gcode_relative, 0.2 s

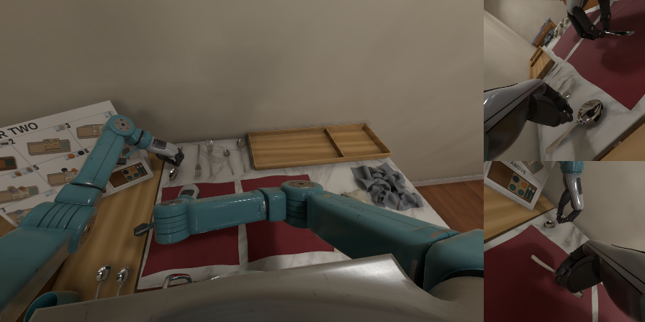R 349 122 889, 0 1 -100, 100 -6 0, 2, tips 16 40 123, 21 56 125, 3 57 125. L 546 207 882, 12 -1 -99, 5 100 0, 0, tips 15 -44 124, 22 -54 125, 4 -51 125. Base. Camera 127 -9 1403, 60 -8 -79, -13 -99 0

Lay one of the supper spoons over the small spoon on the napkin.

T1 G91 G1 X-5.3 Y19.2 Z-6.1 A0.0 B0.0 C0.0 S0.0
